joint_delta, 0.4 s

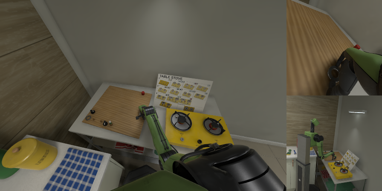R joints 8 -1 90 -61 -1, 537 -147 859, 0 0 -100, 100 2 0, 28, tips 16 17 107, 16 77 108, 7 44 74, -10 40 66. Torso joints 831. Base. Head -18 48. Camera 125 -25 1585, 64 -21 -74, -31 -95 0

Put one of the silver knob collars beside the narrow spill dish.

R501500501499500491t500505500i500494500m500500500r500500500
